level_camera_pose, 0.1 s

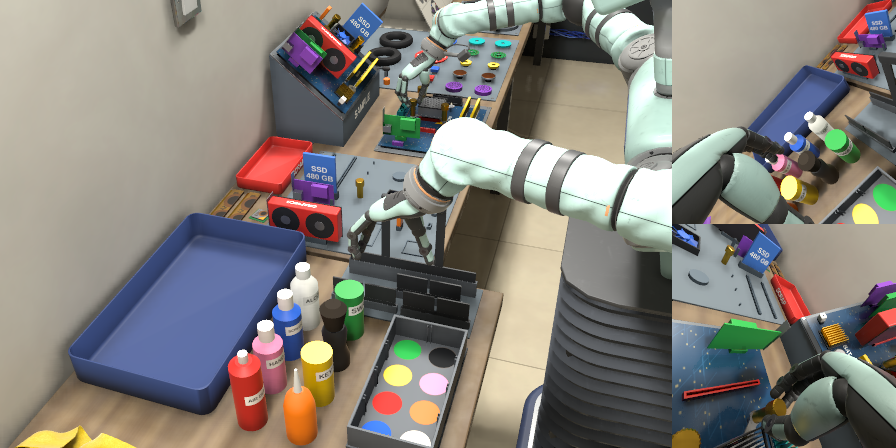R 157 776 1575, 1 100 1, -96 2 -27, 16, tips 13 25 104, 20 54 105, 5 53 106. L 56 607 771, 6 100 -2, 94 -6 -33, 81, tips 13 10 103, 18 -89 104, 3 -90 105. Base. Camera 841, -2 58 81, 100 4 0
R539694644501600501404502473016t500500500i500500500m500500500 L514652443506600498594494467081t500500500i500500500m500500500 B500500500

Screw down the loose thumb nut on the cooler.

R539694644500600500422500437009t500501500i500496500m500496500
